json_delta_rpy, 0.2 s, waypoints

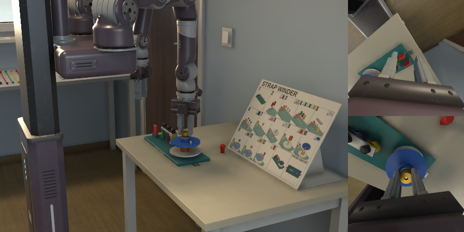R 367 -21 88, -1 0 -100, 69 -73 -1, 27. L 300 259 169, 0 -1 -100, 70 71 -1, 41. Base. Camera -356 -1497 629, 40 87 -28, 91 -42 0

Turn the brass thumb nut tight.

{"right": {"position": {"x": 1.4, "y": 0.0, "z": 0.3}, "rotation": {"roll": -0.3, "pitch": -0.4, "yaw": 2.0}, "grip": 0.41}, "left": {"position": {"x": 0.2, "y": -0.1, "z": -0.1}}, "base": {"forward": -0.1, "left": 0.0, "turn_left": 0.0}}
